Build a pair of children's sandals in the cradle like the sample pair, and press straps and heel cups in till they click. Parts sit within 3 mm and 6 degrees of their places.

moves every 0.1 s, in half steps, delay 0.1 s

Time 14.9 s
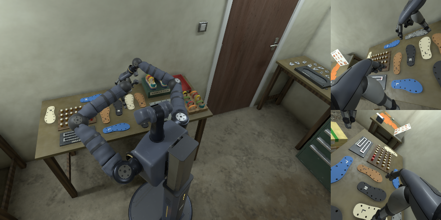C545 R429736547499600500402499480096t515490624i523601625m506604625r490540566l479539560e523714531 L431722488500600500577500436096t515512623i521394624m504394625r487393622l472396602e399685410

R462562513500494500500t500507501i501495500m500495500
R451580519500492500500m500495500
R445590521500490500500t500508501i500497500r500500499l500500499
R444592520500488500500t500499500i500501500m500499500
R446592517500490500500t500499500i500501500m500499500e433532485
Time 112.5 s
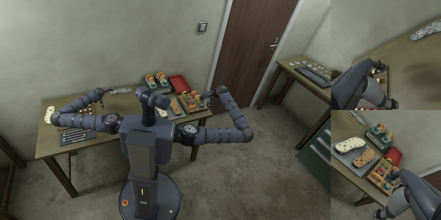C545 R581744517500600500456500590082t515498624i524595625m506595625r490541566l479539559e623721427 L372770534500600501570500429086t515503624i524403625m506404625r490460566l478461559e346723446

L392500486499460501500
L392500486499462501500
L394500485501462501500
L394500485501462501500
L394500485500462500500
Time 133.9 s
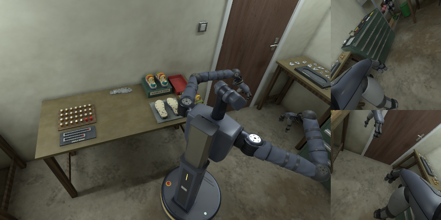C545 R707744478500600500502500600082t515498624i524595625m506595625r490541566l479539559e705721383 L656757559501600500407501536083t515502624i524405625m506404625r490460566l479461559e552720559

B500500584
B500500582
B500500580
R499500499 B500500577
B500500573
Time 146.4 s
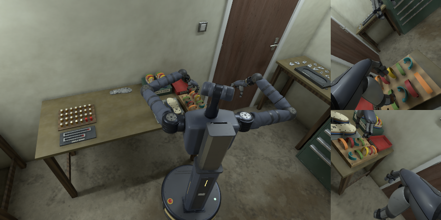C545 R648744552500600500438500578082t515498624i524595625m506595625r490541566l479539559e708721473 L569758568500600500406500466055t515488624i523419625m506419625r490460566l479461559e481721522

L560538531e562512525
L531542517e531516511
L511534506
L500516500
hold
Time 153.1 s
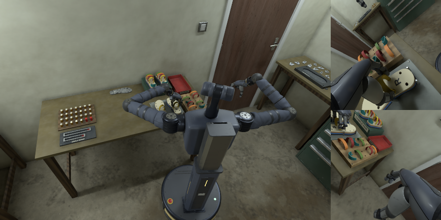C545 R648744552500600500438500578082t515498624i524595625m506595625r490541566l479539559e708721473 L531777546500600500406500466042t515482624i524426625m507425625r490457556l478458551e446729491

Lt500496500i500502500m500502500
Lt500501500i500499500m500499500
Lt500502500i500498500m500498500
Lt500503500i500497500m500497500
Lt500504500i500496500m500496500
Lt500508500i500491500m500491500r500501502l500501501
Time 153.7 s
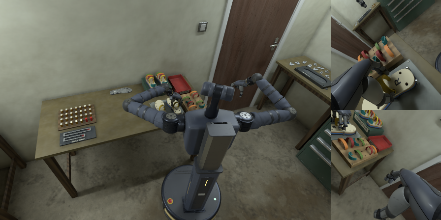C545 R648744552500600500438500578082t515498624i524595625m506595625r490541566l479539559e708721473 L531777546500600500406500466050t515486625i524422625m507422626r490457556l478458551e446729491

Lt500506500r500502506l501502505
Lr500501504l500502504
Lr500503504l501502506
Lr500502504
Ll501500504
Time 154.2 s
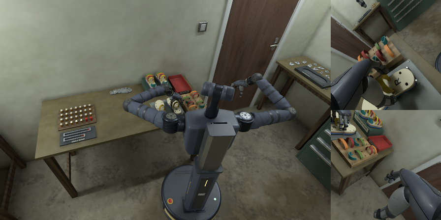C545 R648744552500600500438500578082t515498624i524595625m506595625r490541566l479539559e708721473 L531777546500600500406500466063t515492625i524414625m507414626r490461563l479461558e446729491

L500496500l500500502
L500478500r500499502
L500456500e499478501
L500444500m499500500e500474503
L501442501e504478507
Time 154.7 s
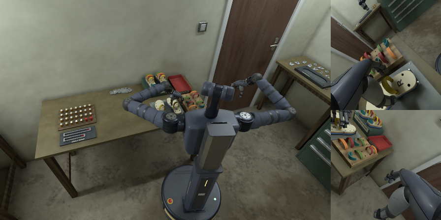C545 R648744552500600500438500578082t515498624i524595625m506595625r490541566l479539559e708720473 L531769546500600500406500466063t515492625i524414625m507414626r490460566l479461560e446726491

L516454513e513482521
L534468528e524484538
L555480544
L571486559
L578492566
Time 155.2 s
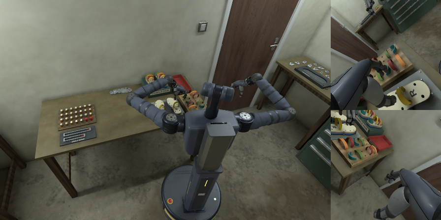C545 R648744552500600500438500578082t515498624i524595625m506595625r490541566l479539559e708721473 L542761555500600500406500467063t515492625i524414625m506414626r490460566l479461560e455722503

L578496566
L579500565
L579502565e581494558
L579506568
L578510566
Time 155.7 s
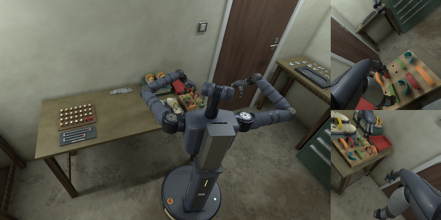C545 R648744552500600500438500578082t515498624i524595625m506595625r490541566l479539559e708721473 L563761573500600499406499467063t515492625i524414625m506414626r490460566l479461560e477721520

L571520559
L560528551501498499500
L538536532
L516538515
L503526506
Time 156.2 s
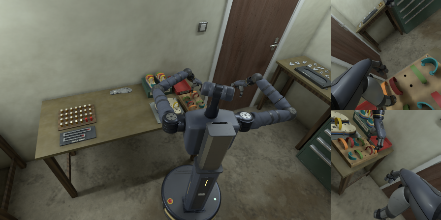C545 R648744552500600500438500578082t515498624i524595625m506595625r490541566l479539559e708721473 L576768584500600500406500466063t515492625i524414625m506414626r490460566l479461560e493726526

hold
hold
hold
L503514497
L506530494e499506499
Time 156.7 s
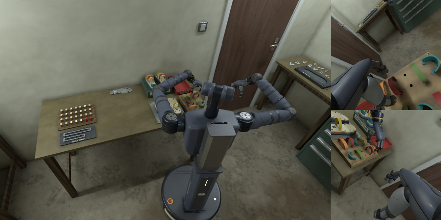C545 R648744552500600500438500578082t515498624i524595625m506595625r490541566l479539559e708721473 L576771584500600500406500466063t515492625i524414625m506414626r490460566l479461560e493727526

L506540494
L501540499
L499536499
L500526500
L500514500
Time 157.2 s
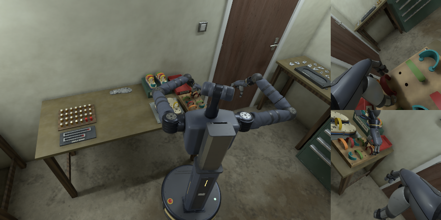C545 R648744552500600500438500578082t515498624i524595625m506595625r490541566l479539559e708721473 L577780583500600500406500466063t515492625i524414625m506414626r490460566l479461560e493731526

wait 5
L499498499
hold
hold
hold
Lt500492500i499509500m500509500
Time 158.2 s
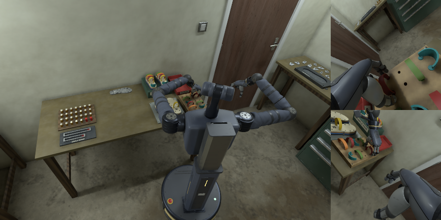C545 R648744552500600500438500578082t515498624i524595625m506595625r490541566l479539559e708721473 L577781583500600500406500466063t515492625i524414625m506414626r490460566l479461560e493731525

Lt500488500i499512500m500512500
Lt500489500i500512500m500512500
Lt500499500i500499500m500500499
Lt500493499i499500499m500501498r500500499l500500499
Lt501488498i499502499m500503498r500500497l501500497
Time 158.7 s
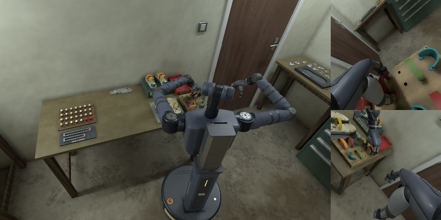C545 R648744552500600500438500578082t515498624i524595625m506595625r490541566l479539559e708721473 L577781583500600500406500466054t515488625i524420625m506420625r490460566l478461559e493731525

L499486501t501488499i499505500m500506499
L500460500t500489499i500507500m500508499r500500497l501499497
L499438499r500500497l501500497
L494432497r500500497l500500498
L477436489t500488499r500500497l500500498
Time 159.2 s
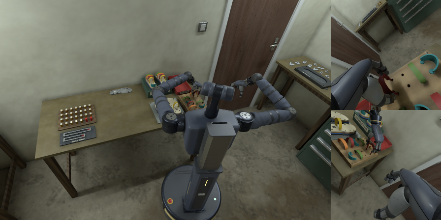C545 R648744552500600500438500578082t515498624i524595625m506595625r490541566l479539559e708721473 L577770583500600500406500466051t515487624i524422626m506421625r491460561l479461555e493726526

L450448476e446470483
L425462462r500499497l500499498e424480472
L409474452e409488461
L404486450e406494452
L402492448i499505499r499499499l500499499
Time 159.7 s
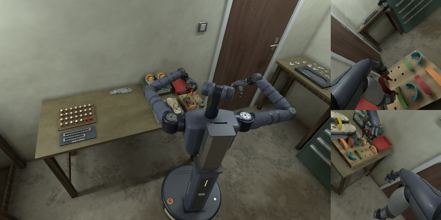C545 R648744552500600500438500578082t515498624i524595625m506595625r490541566l479539559e708721473 L557760573500600501406500466051t515487624i524422626m506421625r491459557l479460552e473722517

L401496450
L401500450
L401502450r500498499l500499499
L402500448
L402500448e433500417
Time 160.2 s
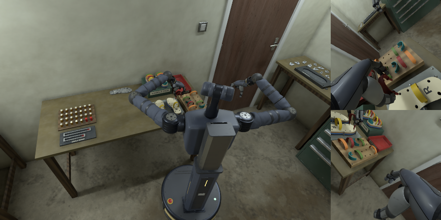C545 R648744552500600500438500578082t515498624i524595625m506595625r490541566l479539559e708721473 L531760559500600501406501466051t515487624i524422625m506421625r490457556l478458551e451724499

L401502450e442494417
L401506450
L404508450
L412514455
L429520464
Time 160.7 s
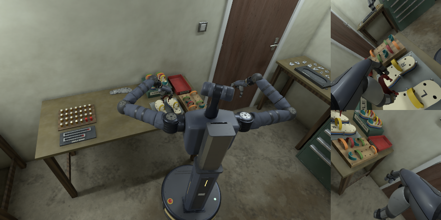C545 R648744552500600500438500578082t515498624i524595625m506595625r490541566l479539559e708721473 L505762546500600501406501466051t515487624i524422625m506421625r490457556l478458551e438724475

L453526476500498500500
L477534489
L494530497499500501500
hold
L501502501
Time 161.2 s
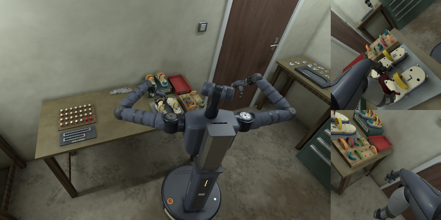C545 R648744552500600500438500578082t515498624i524595625m506595625r490541566l479539559e708721473 L499768543500600500406500465051t515487624i524422625m506421625r490457556l478458551e436725469

hold
L500500500
L500502500500502500500
L501508499501504499500
L503510497503504500500
L501510499
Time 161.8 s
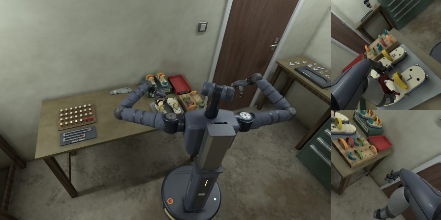C545 R648744552500600500438500578082t515498624i524595625m506595625r490541566l479539559e708721473 L499770543500600501406501467051t515487624i524422625m506421625r490457556l478458551e436726469

L500510500
L500512500
L500512500
L500510500
L500510500
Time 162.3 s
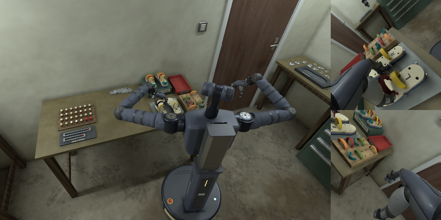C545 R648744552500600500438500578082t515498624i524595625m506595625r490541566l479539559e708721473 L499773543500600501405501467051t515487624i524422625m506421625r490457556l478458551e436726469

L500510500
L500510500
L500510500
L500512500
L500510500
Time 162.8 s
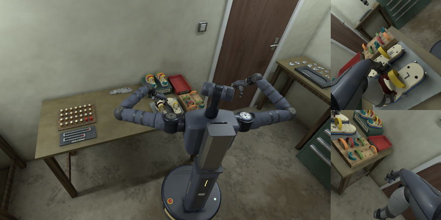C545 R648744552500600500438500578082t515498624i524595625m506595625r490541566l479539559e708721473 L499775543500600501405501467051t515487624i524422625m506421625r490457556l478458551e436727469

L500510500
L500510500
L500508500
L500504500
hold
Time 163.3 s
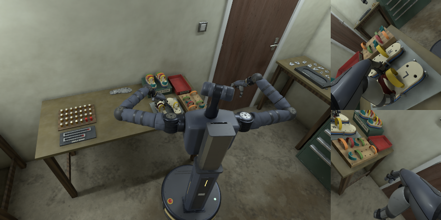C545 R648744552500600500438500578082t515498624i524595625m506595625r490541566l479539559e708721473 L499778543500600501405501467051t515487624i524422625m506421625r490457556l478458551e436728469

hold
Lt500493500i499503500m501503500
Lt500499500i500501500m500501500
Lt500501500i500499500m500499500
Lt500502500i500497500m500497500
Lt500503500i500496500m500496500
Lt500505500i500494500m500495500r500501502l500501501
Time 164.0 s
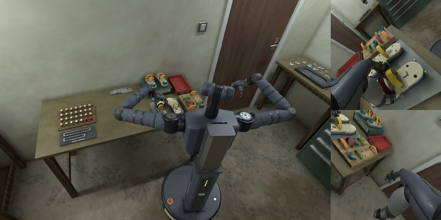C545 R648744552500600500438500578082t515498624i524595625m506595625r490541566l479539559e708721473 L499778543500600501405501467057t515490625i524419625m506417626r490457556l478458551e436728469

Lt500503500r500502504l500502504
Lt500501500r500503505l501503504
Lr500501506l501501505
Li499500500
L500488500r500500504l500500503
